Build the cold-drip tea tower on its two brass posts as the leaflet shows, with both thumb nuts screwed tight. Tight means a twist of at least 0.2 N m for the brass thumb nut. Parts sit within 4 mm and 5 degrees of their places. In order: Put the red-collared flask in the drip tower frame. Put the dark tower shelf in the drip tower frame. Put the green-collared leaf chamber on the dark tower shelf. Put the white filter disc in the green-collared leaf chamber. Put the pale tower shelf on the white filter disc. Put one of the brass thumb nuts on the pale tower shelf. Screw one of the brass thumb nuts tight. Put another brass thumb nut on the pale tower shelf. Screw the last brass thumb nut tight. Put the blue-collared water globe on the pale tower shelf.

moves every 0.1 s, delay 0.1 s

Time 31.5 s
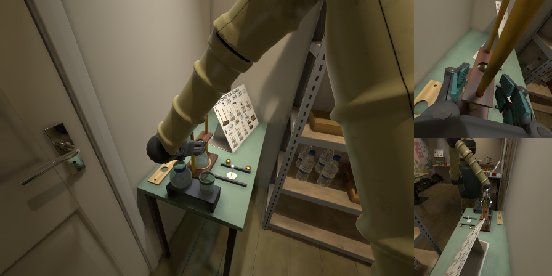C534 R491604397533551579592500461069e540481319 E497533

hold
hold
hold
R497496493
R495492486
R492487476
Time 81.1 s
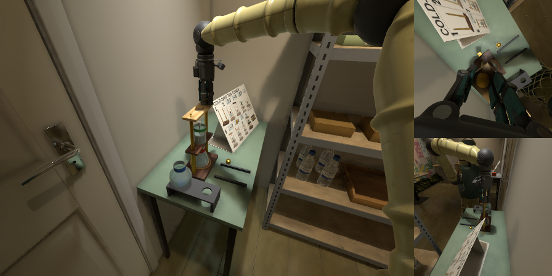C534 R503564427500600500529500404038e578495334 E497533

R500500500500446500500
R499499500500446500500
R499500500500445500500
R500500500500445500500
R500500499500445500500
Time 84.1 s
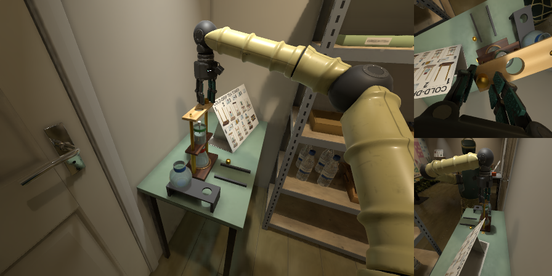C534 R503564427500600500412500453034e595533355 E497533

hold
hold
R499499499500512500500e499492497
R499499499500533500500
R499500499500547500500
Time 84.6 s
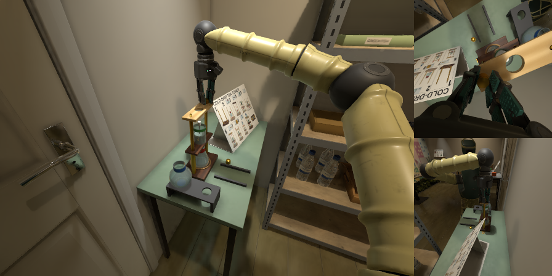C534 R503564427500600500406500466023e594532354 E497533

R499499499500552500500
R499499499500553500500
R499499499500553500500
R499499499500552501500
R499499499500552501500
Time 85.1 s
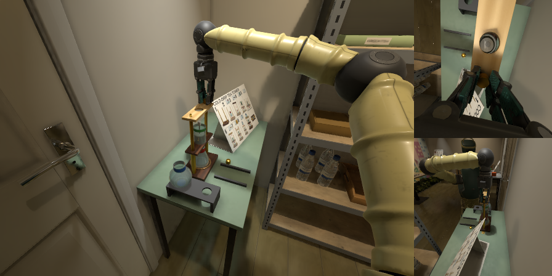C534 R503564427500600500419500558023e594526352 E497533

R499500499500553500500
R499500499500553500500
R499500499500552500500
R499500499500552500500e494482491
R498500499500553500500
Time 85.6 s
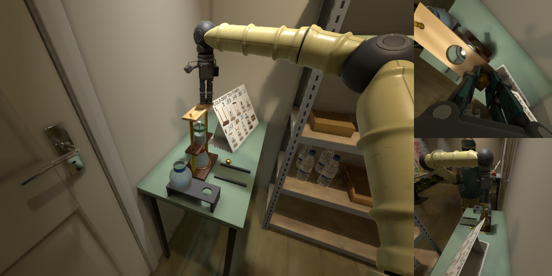C534 R504564427500600500504500600023e592519348 E497533

R498500499500553500500
R499500499500552500500
R499500499500553500500
R499500499500554500500
R498500499500555500500
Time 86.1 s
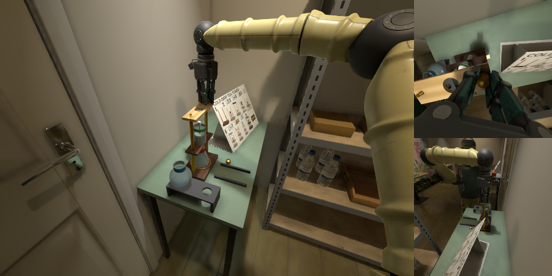C534 R504564427500600500591501541023e588508342 E497533

R499500499500555499500
R499500499500555499500
R499500499500555500500
R499500499500555500500
R499500499500555499500
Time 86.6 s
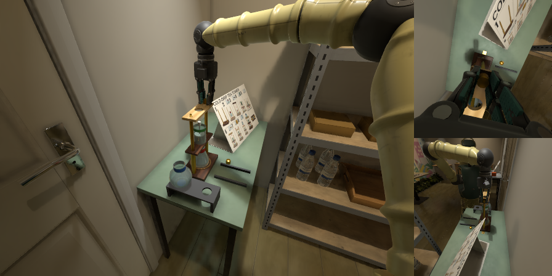C534 R504564427499600500587500450023e583501338 E497533

R499500499500555499500e479480486
R499500499500555499500
R499500499500555499500
R499500499500555499500
R500500499500555499500
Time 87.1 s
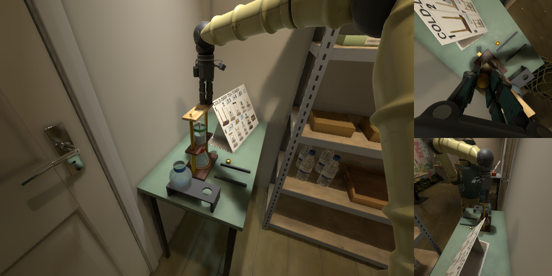C534 R503564427499600500500500400023e573491331 E497533

R500500499500553500500
R500500499500536500500
R500500499500514499500
hold
hold
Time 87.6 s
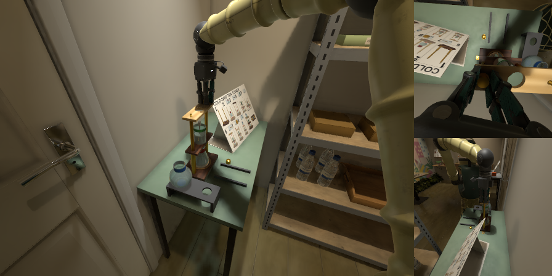C534 R503564427500600500441500419023e564485326 E497533

R500500499500500500515
hold
hold
hold
R500500500500491500500
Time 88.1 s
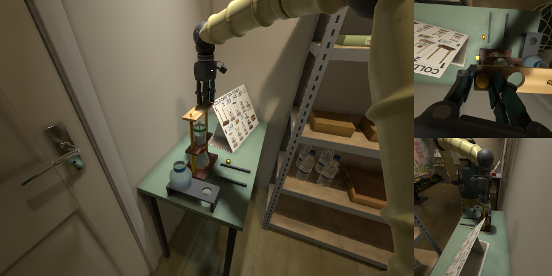C534 R503564427500600500440500420038e564485326 E497533

R499500499500472500500
R499500499500456500500e529518517
R500500500500450500500
R501500501500450500500
R499499500500450500500
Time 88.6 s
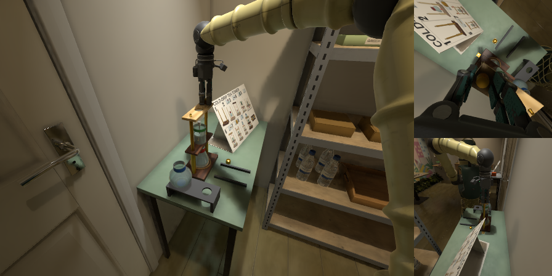C534 R503564427500600500512500401038e575493332 E497533

R499499500500450500500
R500501500499450500500
R500500500500450500500
R500500500500450500500
R500500499500450499500
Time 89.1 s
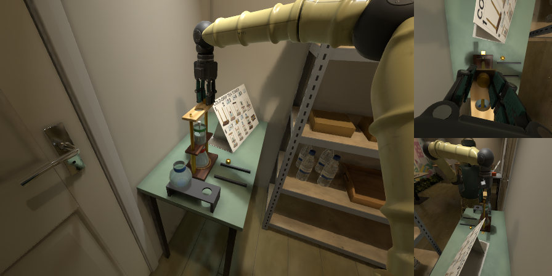C534 R503564427500600500588500453038e584502339 E497533

R500500500500450499500
R499500500500451500500
R499499500500454500500
R500500500499455500500e505509505
R500500500499453500500
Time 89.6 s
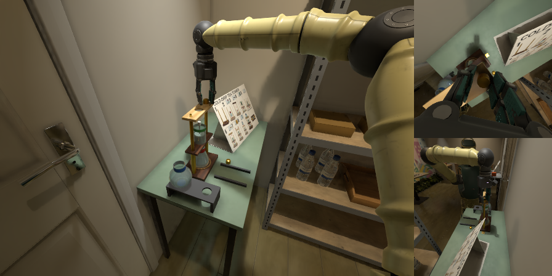C534 R503564427500600500595500533038e588509343 E497533

R499500499500451500500
R500500500500451500500
R500500500500450500500
R499500500500450500500
R500500500500453499500
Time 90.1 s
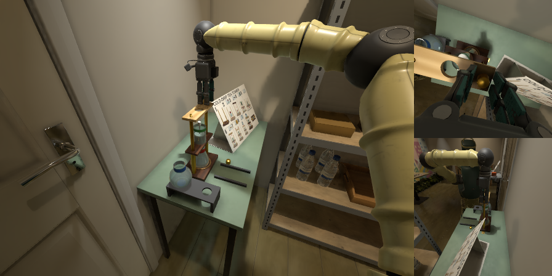C534 R503564427500600500530500595038e591516347 E497533

R500500500500471500500
R499500499500490500500
hold
hold
hold
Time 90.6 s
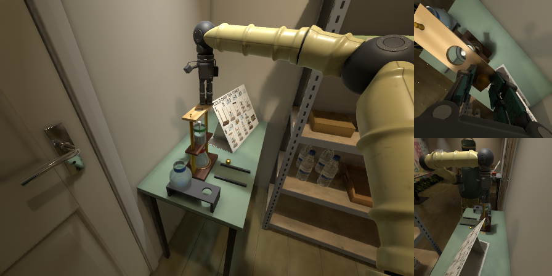C534 R503564427500600500495500600038e593519348 E497533

hold
R500500500500500500462
hold
hold
hold
hold
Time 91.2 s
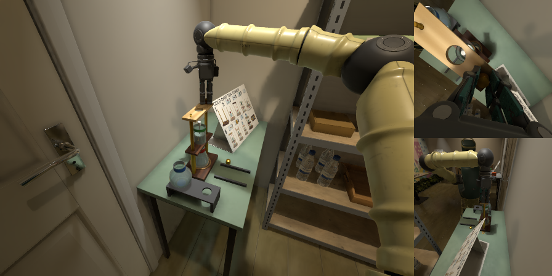C534 R503565427500600500495500600022e593519348 E497533

hold
R499499499500512500500
R499499499500532500500
R499499499500545500500
R499500499500549500500
R499500499500550500500
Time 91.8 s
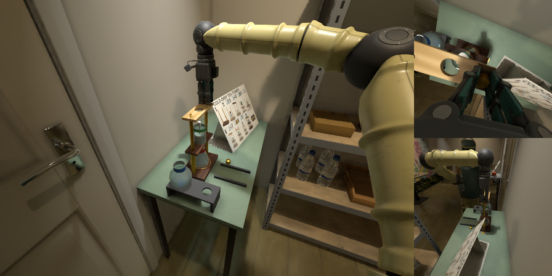C534 R503565427500600500543500590022e591516347 E497533

R499500499500551500500
R499500499500551500500
R499500499500550500500e491482489
R499500499500550500500
R499500499500550500500
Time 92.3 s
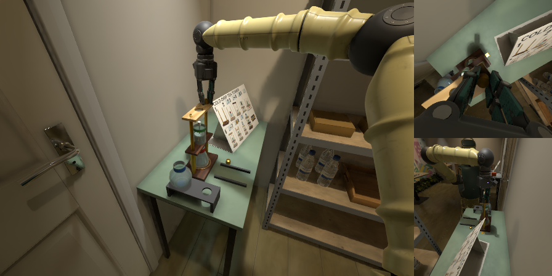C534 R504565428500600500600500508022e586506341 E497533

R499500499500550500500
R499500499501551500500
R499500499501551500500
R499500499500550500500
R499500499500550500500
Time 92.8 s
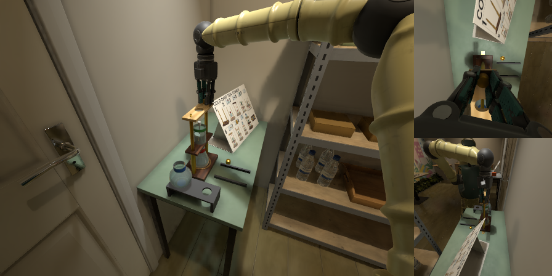C534 R503564428500600500571500430022e581499337 E497533

R499500499500551500500
R499500499500540500500
R499500499500521500500
hold
hold
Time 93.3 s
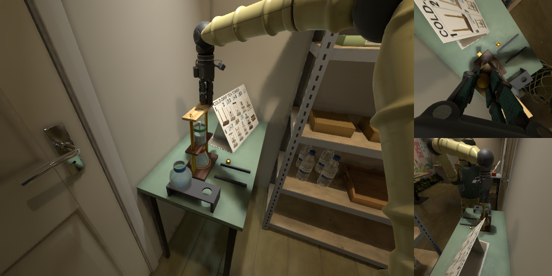C534 R503564427500600500516500401023e575493332 E497533

R499500499500520500500
R499500499500536500500e483487490
R499500499500527500500
hold
hold
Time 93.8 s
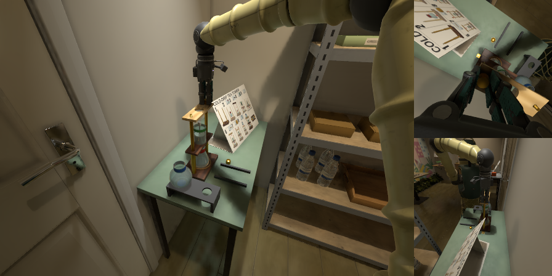C534 R503565427500600500482500402023e570489330 E497533

hold
R499500499500518500500
R499500499500533500500
R499500499500526500500
R499500499500511500500
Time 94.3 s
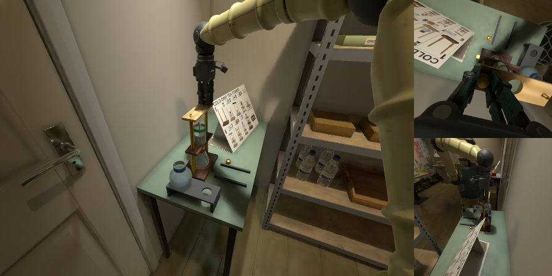C534 R503565427500600500455500411023e568488328 E497533

hold
hold
R499499499500500500515
hold
hold
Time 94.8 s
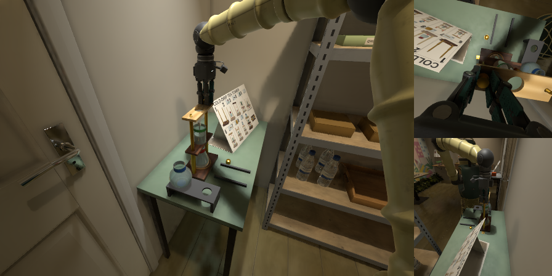C534 R503565427500600500452500412029e566487327 E497533

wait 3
R500500500
hold
hold
R500491500
R502482499
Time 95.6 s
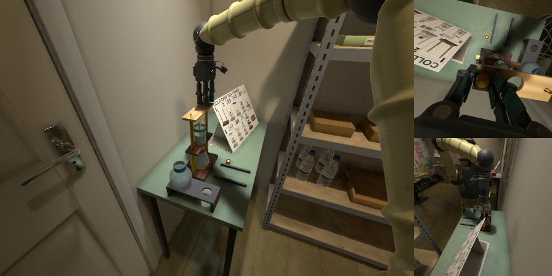C534 R503564427500600500452500412038e566487327 E497533

R512484497500495500500
R524494494499489500500
R536509493499483500500
R542521492500478500506
R538530490500475500500
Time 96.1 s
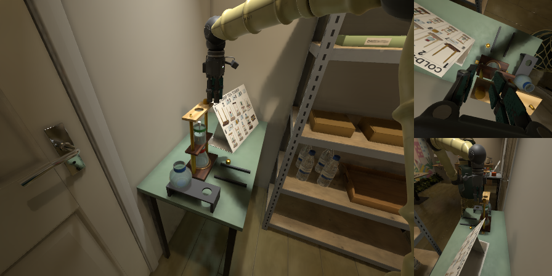C534 R518564424500600500474500403038e581486324 E497533

R530536489500472500500
R518543490500468499500
R510548490500466499500
R505551490499465500500
R503552490499464500500
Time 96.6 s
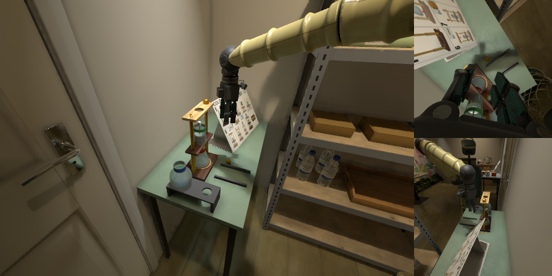C534 R527585419500600500528500404044e596494327 E497533

R503553490500464500500
R503553490500464500500
R504553490500464500500
R503553490500465501500
R503550489500467500500
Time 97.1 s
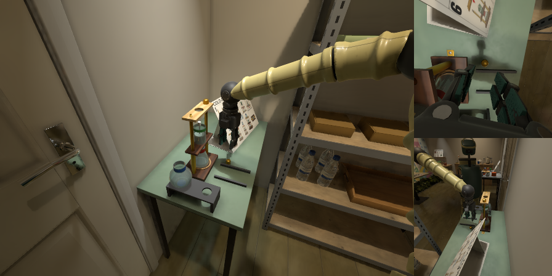C534 R529615414500600500583500444044e607509336 E497533

R503544488500471500500
R502526492500483500500
hold
hold
hold
